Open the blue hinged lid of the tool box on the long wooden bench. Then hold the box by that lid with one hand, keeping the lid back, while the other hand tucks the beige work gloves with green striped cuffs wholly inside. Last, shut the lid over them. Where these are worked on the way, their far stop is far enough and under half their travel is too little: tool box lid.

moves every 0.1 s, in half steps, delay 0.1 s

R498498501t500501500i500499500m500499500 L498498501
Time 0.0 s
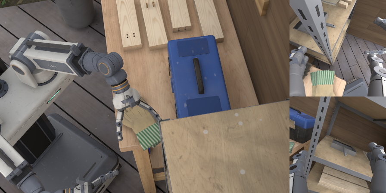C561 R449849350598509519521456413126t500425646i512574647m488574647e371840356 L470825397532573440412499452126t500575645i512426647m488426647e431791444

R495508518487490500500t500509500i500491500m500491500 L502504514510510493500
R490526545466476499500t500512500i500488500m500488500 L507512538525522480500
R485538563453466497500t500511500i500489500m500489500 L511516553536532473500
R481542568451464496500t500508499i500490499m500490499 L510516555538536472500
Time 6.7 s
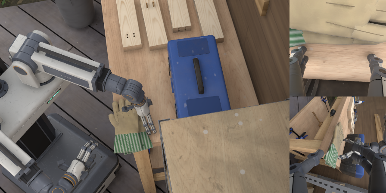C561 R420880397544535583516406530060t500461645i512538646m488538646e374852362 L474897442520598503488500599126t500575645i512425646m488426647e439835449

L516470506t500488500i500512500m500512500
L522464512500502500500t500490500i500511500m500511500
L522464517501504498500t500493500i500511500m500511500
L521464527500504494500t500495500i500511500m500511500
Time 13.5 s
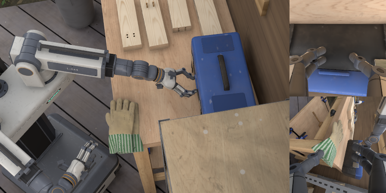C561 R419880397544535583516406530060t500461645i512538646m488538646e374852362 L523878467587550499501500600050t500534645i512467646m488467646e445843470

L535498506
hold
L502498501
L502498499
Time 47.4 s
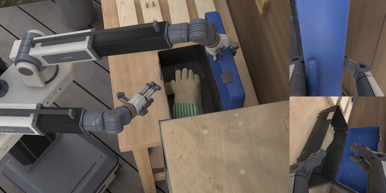C561 R480842436552551569534414538050t500466645i512533647m488533647e425814398 L556826470556582516581442513014t500501645i512470645m488470645e500784462

R435482436500496500500 L443494492t500517500i500493501m500491501
R433484436500496500500 L441496490501498498500t500521499i500496501m500493501
R435482434500496500500 L441496492501498496500t500528498i500495501m500493501
R435482434500496500500 L441496492500500494500t500524497i500496500
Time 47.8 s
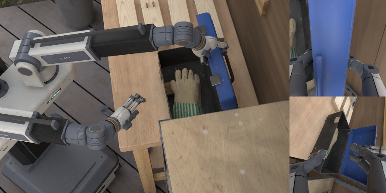C561 R468839423551551570533414538050t500466645i512533647m488533647e413812387 L546826468557580517579440513034t500515645i512465646m488463646e488785461

R435482436500496500500 L441498492500500494500t500518498i500498500m500499500
R439484441500496500500 L443500492501500496500t500510500i500505500m500505500
R462490463 L445504491500500494500t500503502i500505500m500511500
R486496487 L445508491502500493500i500505500m500505500
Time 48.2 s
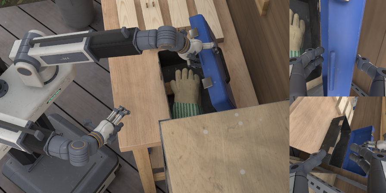C561 R453835409549551571532414539050t500466645i512533647m488533647e401810376 L533826466561577517576437513060t500541643i512465646m488462647e474787460

R498498499 L446512493502500491500t500500502i500504500m500505500
L446516493502500491500t500497501i500502500m500501500
L446520493502500491500t500493500i500504499m500504499
L450522492501500489500t500495500i500499500m500499500
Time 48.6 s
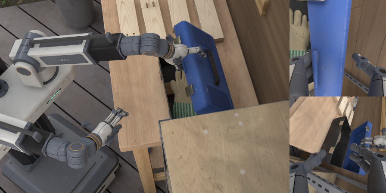C561 R452835408548551571532414539050t500466645i512533647m488533647e400810374 L523829465566573518572432513055t500540645i512468646m488468647e460793459

L452524493501500489500t500499500i500500501m500501500
L455526495503500489500t500499500i500502500m500502500
L461524495503500489500t500498500i500499500m500499500
L467522495501500489500m500499500
